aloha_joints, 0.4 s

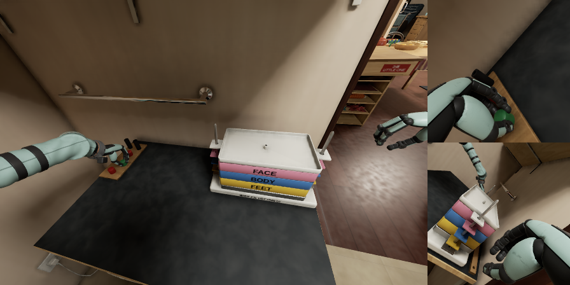R joints 74 64 -24 59 156 -109 -29, 623 -316 197, 5 34 -94, 21 91 35, 14, tips 13 26 105, 18 53 105, 3 53 105. L joints 47 93 -46 84 104 -42 17, 575 524 26, 0 0 -100, -100 1 0, 11, tips 12 -26 104, 22 -45 104, 3 -55 106. Torso joints 130. Base. Head 14 24. Camera 235 22 483, 73 22 -64, 23 -97 -7
[0.824, 1.629, -0.809, 1.462, 1.806, -0.731, 0.294, 0.14, 0.012, -0.026, 0.104, 0.022, -0.045, 0.104, 0.003, -0.055, 0.106, 1.283, 1.123, -0.417, 1.024, 2.715, -1.906, -0.511, 0.17, 0.013, 0.026, 0.105, 0.018, 0.053, 0.105, 0.003, 0.053, 0.105, 0.130, 0.000, 0.000, 0.000, 0.242, 0.420]

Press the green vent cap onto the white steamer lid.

[0.833, 1.654, -0.800, 1.479, 1.828, -0.754, 0.303, 0.01, 0.017, -0.059, 0.089, 0.017, -0.029, 0.096, 0.004, -0.040, 0.100, 1.282, 1.124, -0.416, 1.026, 2.715, -1.906, -0.510, 0.18, 0.013, 0.026, 0.105, 0.018, 0.053, 0.105, 0.003, 0.053, 0.105, 0.130, 0.000, 0.000, 0.000, 0.240, 0.422]
